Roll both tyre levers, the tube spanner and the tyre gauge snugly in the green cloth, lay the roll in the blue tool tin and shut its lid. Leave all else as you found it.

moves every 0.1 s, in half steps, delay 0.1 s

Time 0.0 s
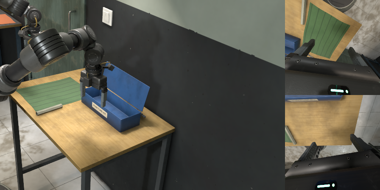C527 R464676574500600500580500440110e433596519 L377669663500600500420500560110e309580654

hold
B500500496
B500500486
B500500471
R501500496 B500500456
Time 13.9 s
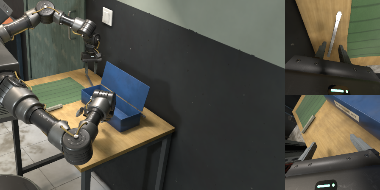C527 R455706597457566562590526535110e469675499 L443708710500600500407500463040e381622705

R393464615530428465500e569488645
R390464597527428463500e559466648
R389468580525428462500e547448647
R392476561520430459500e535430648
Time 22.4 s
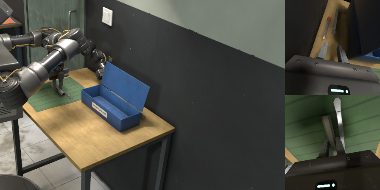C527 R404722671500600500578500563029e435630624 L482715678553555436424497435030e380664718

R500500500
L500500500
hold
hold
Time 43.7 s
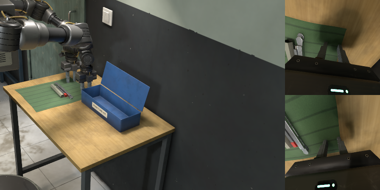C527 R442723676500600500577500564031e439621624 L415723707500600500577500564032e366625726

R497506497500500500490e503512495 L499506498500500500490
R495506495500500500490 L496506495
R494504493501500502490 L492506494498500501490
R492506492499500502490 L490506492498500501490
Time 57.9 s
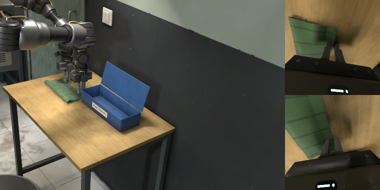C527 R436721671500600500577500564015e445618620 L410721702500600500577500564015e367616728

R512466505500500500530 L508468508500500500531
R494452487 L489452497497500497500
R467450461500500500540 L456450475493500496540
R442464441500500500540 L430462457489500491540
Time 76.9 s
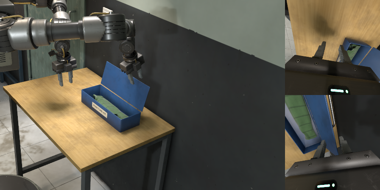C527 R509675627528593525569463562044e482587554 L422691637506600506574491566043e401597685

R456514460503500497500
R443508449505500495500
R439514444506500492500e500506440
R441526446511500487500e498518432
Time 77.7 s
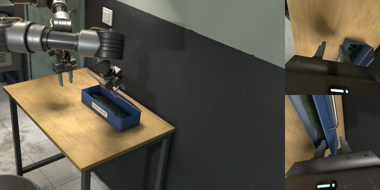C527 R490686610544581540560441554044e481599530 L422691637506600506574491566043e401597685

R475552478519500480500
R483546482513500486500
R488540485508500492500
R489530491
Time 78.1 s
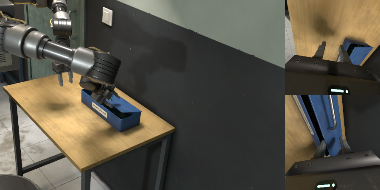C527 R486695606552572546553430548044e478614519 L422691637506600506574491566043e401597685

R490522492
R495516495501500498500
R497512497
R498508499
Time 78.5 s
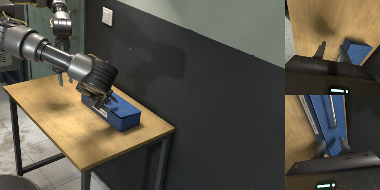C527 R485699605553571547553429547044e476619517 L422691637506600506574491566043e401597685

hold
R498504501
hold
R498504501
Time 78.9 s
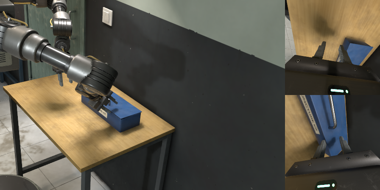C527 R485700604553571547552429547044e476619517 L422691637506600506574491566043e401597685

R500504500
R500504500
R500502500
R498502501
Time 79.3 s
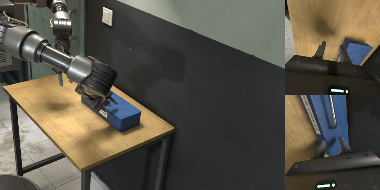C527 R485701604553571547552429547044e476620517 L422691637506600506574491566043e401597685

R498504501
hold
R500502500
hold
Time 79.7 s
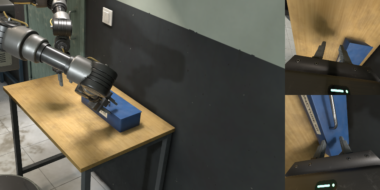C527 R484702604553570547552429547044e476620517 L422691637506600506574491566043e401597685

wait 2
R486494487e499492488
R475486478499500502500
R469474471492498510500e509452493
R473464470486498516500e520422521
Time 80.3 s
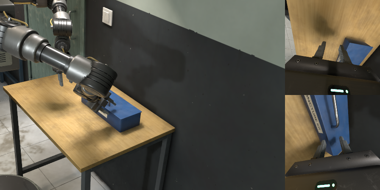C527 R481700602552572547553430548044e476617515 L422691637506600506574491566043e401597685

R478456467481500522500
R476444459473500528500
R473430447466500536500e513394534
R477428446465502532500e503414520
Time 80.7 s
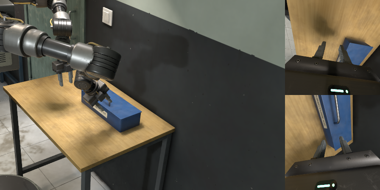C527 R476690595538584537562446557044e479597521 L422691637506600506574491566043e401597685

R481446455473504524500
R491468475483502515500
R497490490
hold
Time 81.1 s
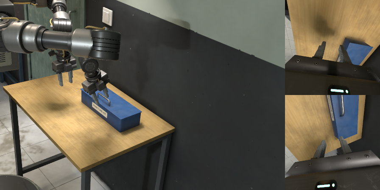C527 R473681587526594524570465563044e479590521 L422691637506600506574491566043e401597685

R500500500
hold
hold
hold
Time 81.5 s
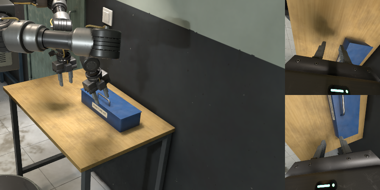C527 R473681587525594523570466563044e479590522 L422691637506600506574491566043e401597685

hold
hold
hold
hold
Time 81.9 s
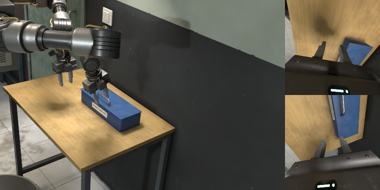C527 R473681588525594523570466563044e479590522 L422691637506600506574491566043e401597685

hold
hold
hold
hold
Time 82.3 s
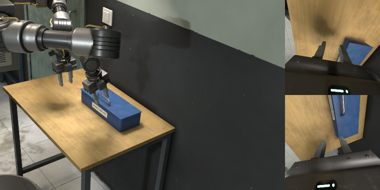C527 R473681588525594523570466563044e479590522 L422691637506600506574491566043e401597685

hold
hold
hold
hold
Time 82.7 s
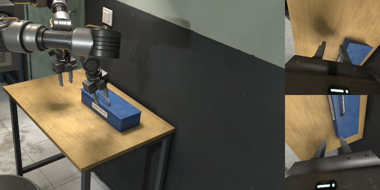C527 R473681588525594523570466563044e479590522 L422691637506600506574491566043e401597685

done
